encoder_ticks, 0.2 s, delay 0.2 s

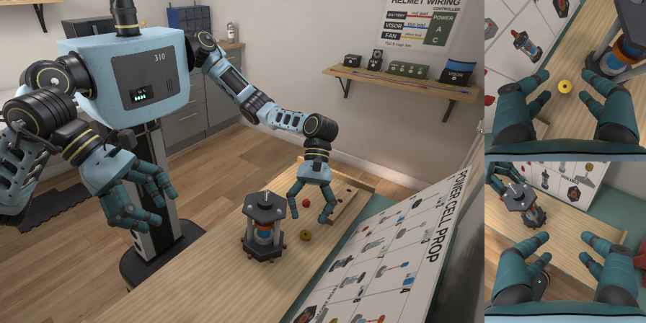R joints 18 42 7 131 60 -96 94, 480 -256 229, 59 32 -74, 48 -88 0, 45, tips 19 -31 131, 19 30 131, -19 30 131, -19 -30 131. L joints 45 13 -30 68 60 -71 46, 630 42 78, 29 -63 -72, -91 -42 0, 45, tips 19 31 131, 19 -30 131, -19 -31 131, -19 31 131. Torso joints 691. Base. Camera 814 -416 553, -54 63 -56, 76 65 -1
2248,2527,2125,3535,2736,953,3112,45,19,-31,131,19,30,131,-19,30,131,-19,-30,131,2565,2195,1704,2825,2732,1239,2574,45,19,31,131,19,-30,131,-19,-31,131,-19,31,131,691,0,0,2048

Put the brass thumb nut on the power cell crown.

2248,2527,2125,3535,2736,953,3112,45,19,-30,131,19,30,131,-19,30,131,-19,-30,131,2570,2155,1693,2739,2724,1289,2530,33,19,27,131,19,-24,131,-19,-26,130,-19,24,131,691,0,0,2048
